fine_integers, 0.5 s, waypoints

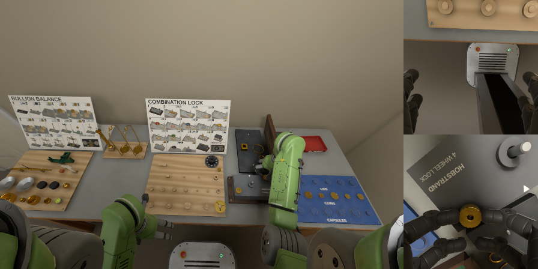R 432 -290 72, 0 0 -100, 55 84 0, 21, tips 19 -19 130, 18 18 131, -18 12 130, -18 -13 129. L 189 187 120, 0 0 -100, 0 -100 0, 126, tips 18 74 147, 18 -74 147, -18 -74 147, -18 74 147. Base. Camera 106 2 797, 61 1 -79, 2 -100 0
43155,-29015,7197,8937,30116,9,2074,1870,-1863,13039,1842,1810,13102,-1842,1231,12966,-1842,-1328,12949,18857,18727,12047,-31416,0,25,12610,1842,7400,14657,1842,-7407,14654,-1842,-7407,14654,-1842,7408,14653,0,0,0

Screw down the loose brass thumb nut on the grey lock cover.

41295,-29779,7138,24214,20001,8,461,1870,-1363,12839,1842,790,12685,-1842,799,12786,-1842,-895,12764,18847,18713,12049,-31420,1,31,12610,1842,7400,14657,1842,-7408,14653,-1842,-7408,14653,-1842,7408,14653,-21,-12,-1
